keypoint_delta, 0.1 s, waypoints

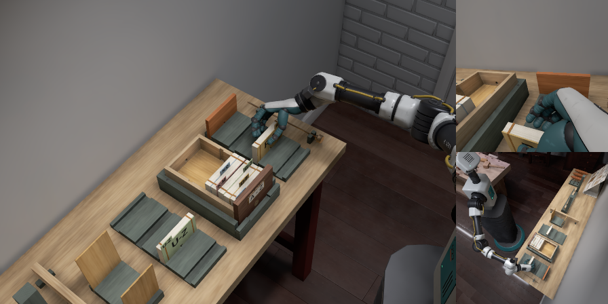R 34 1181 1013, -45 68 -58, -83 -7 55, 33, tips 15 23 124, 21 71 126, 4 71 125, -12 72 122, -28 74 110. Base. Camera 2123, -4 78 63, 100 6 0

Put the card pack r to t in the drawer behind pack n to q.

R500506500503500497496499502t500500500i500500500m500500500r500500500l500500500 B500500500
